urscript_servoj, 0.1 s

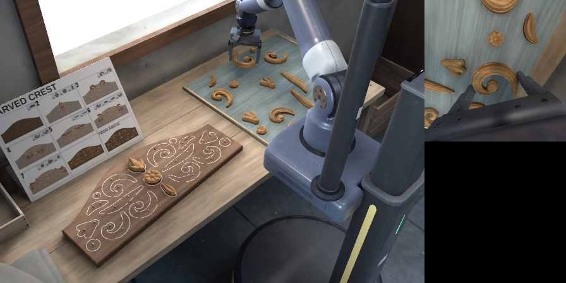R joints 20 66 58 0 55 -148, 606 -204 82, 0 0 -100, 79 61 0, 94. Torso joints 572. Base. Camera -441 917 1136, 53 -48 -70, -67 -74 0
servoj([0.3566, 1.1547, 1.0179, -0.0048, 0.9662, -2.5824])
rq_move(36)
set_torso([0.572])
set_base([0.000, 0.000, 0.0000])

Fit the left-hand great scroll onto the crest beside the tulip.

servoj([0.2612, 1.0858, 1.1695, -0.0047, 0.8872, -2.3413])
rq_move(58)
set_base([0.000, 0.000, -0.0002])
